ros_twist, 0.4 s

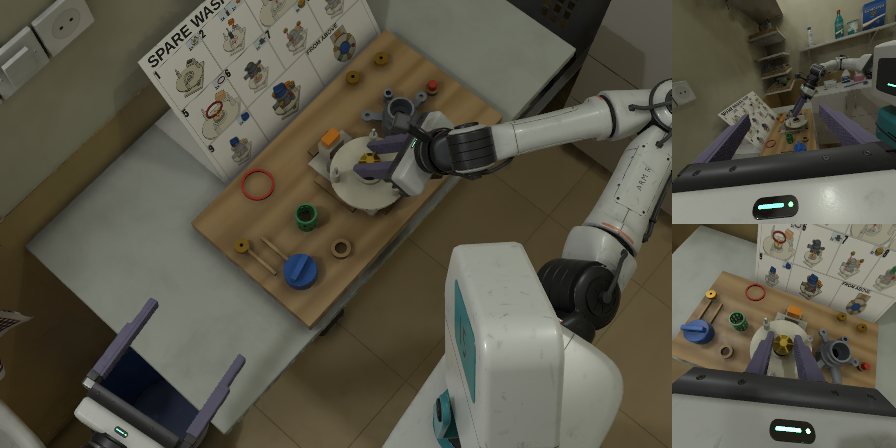R 439 -313 133, 62 6 -78, 10 -99 0, 36. L 432 108 328, 7 -100 -7, -99 -6 -9, 128. Camera 90 216 1493, 22 -28 -93, -81 -58 -2

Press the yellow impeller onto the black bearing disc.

right_twist: {linear: {x: 0.000, y: 0.001, z: -0.032}, angular: {x: 0.00, y: 0.00, z: 0.00}}
right_gripper: {position: 0.000}
left_twist: {linear: {x: 0.000, y: 0.000, z: 0.000}, angular: {x: 0.00, y: 0.00, z: 0.00}}
left_gripper: {position: 0.128}
